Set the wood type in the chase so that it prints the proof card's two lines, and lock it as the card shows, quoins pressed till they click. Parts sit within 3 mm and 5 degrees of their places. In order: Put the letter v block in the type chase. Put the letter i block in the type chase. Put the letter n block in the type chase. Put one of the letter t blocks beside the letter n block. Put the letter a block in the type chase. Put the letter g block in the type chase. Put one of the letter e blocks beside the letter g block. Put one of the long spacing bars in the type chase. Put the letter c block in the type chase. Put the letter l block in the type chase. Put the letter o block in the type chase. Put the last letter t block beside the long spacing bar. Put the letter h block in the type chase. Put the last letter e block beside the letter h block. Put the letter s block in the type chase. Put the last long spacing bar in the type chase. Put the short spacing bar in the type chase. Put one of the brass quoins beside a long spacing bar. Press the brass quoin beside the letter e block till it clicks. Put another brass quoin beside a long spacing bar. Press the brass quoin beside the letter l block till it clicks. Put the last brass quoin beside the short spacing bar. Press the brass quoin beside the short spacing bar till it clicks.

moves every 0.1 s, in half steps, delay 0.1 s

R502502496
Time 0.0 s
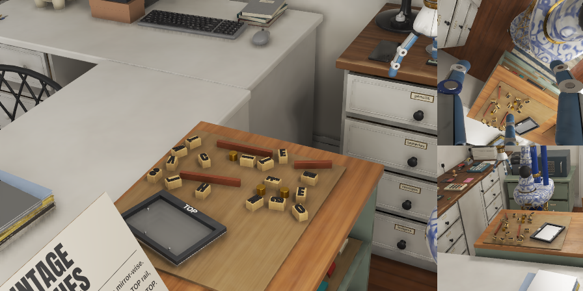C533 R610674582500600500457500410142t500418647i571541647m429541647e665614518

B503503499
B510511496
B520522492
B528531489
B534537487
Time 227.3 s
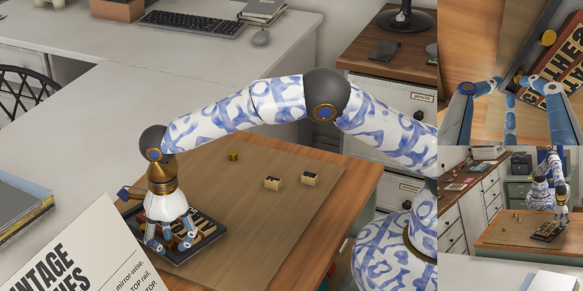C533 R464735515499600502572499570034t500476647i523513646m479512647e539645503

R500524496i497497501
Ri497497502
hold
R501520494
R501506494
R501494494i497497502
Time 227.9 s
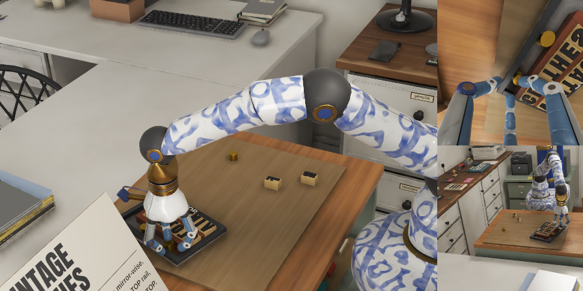C533 R464735515499600502572499570033t500476647i522513647m479512647e539645503

R501494494
R501496498i498499500
Ri501501499
hold
R500500500
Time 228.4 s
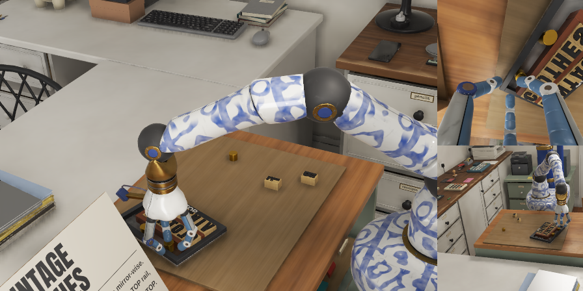C533 R464734514500600501571499570031t500476647i520511647m479512647e540645503

R502490501i501501500
R502482505500498500500
R510488529499484497500
R524498558499468497500
R534502587497454496500
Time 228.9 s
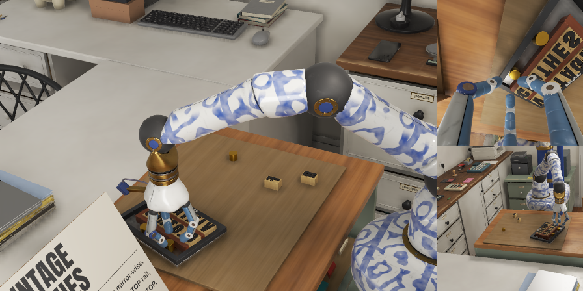C533 R467731521501600501562499578032t500476647i520512647m479512647e541643507

R543502609498442495500
R546502617496438494500
R546502617496436494500
R546502617496436494500
R546500617495436496500
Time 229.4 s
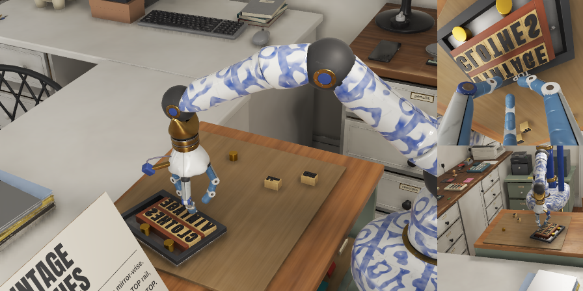C533 R480731556506600500502500600032t500476647i520512647m479512647e545639525

R546502617495436496500
R545502616494438495500
R545502614494438495500
R547504615494436495500
R546502617494436495500
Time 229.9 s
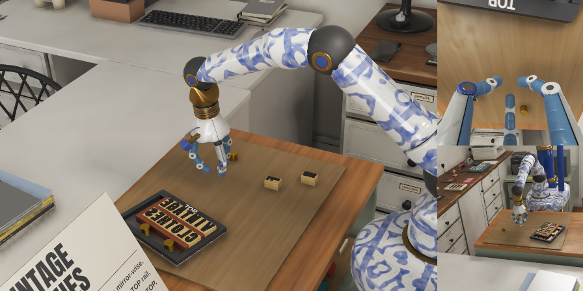C533 R492731585510599499449506586032t500476647i520512647m479512647e549643544

R544504614493438497500
R537508595493448497500
R528512571495462497500
R516510536498480499500
R506504512
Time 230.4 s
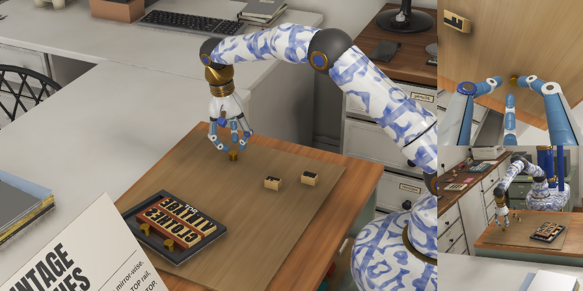C533 R500733607513599498419512558032t500476647i520512647m479512647e551651558

hold
hold
R498516495
R497528492
R498532495
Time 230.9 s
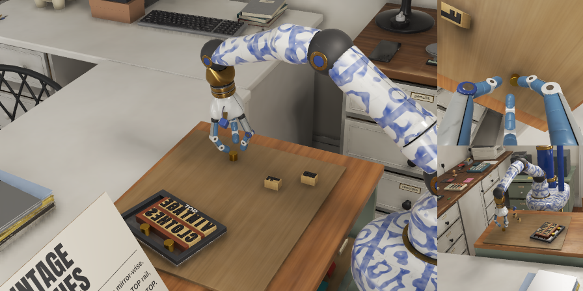C533 R500735607514599499419512558032t500476647i520512647m479512647e551651558

R501530498
R500522500500498500500
R500514500
hold
hold
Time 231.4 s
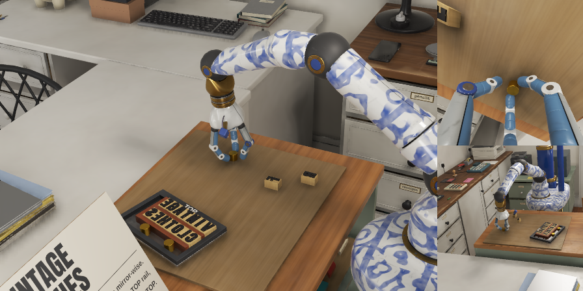C533 R500740607514599499419512557032t500476647i520512647m479512647e550653558

hold
Rt500511501i495497500m506496500
hold
Rt500512499m505497500
Rt500506499i497498500m506497499
Ri495497499m508497498
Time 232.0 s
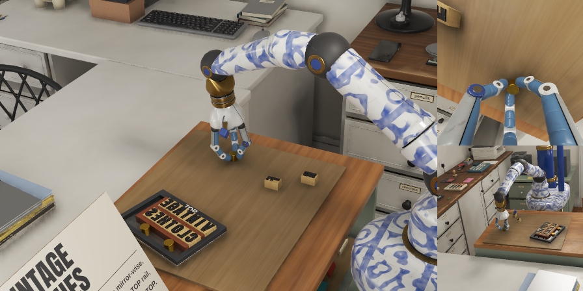C533 R500740607514599499419512557018t500488647i517510647m483509647e550653558

Rt500503499i493497498m510496497
Rt500505498i491496497m511496496
Rt500507498i490496496m511496495
Rt500508497i488496495m512496494
Rt500509496i487496494m512497494
hold
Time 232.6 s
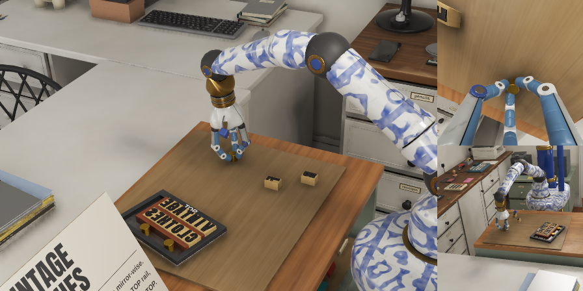C533 R500740607514599499419512557016t500490647i516509648m484509647e550653558

hold
R500492500
R500478500
R500468500
R499466497500498500500
